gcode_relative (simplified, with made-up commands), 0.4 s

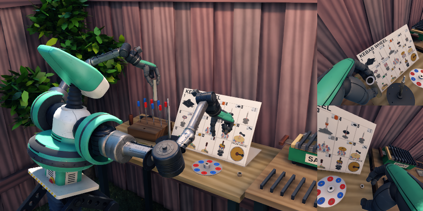R 541 -393 241, 4 16 -99, 97 -25 0, 41, tips 15 19 124, 23 75 126, 6 75 125, -10 40 66, -22 40 59. L 562 46 370, -4 -37 -93, -99 13 0, 14, tips 16 -31 124, 24 -60 125, 6 -59 126, -11 -43 56, -22 -42 51. Base. Camera -529 -1230 888, 61 70 -36, 74 -67 -5

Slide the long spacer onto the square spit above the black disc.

T1 G91 G1 X0.0 Y0.0 Z0.0 A0.0 B0.0 C0.0 S41.0
T2 G91 G1 X-7.4 Y-80.6 Z35.0 A0.0 B0.0 C0.0 S0.4
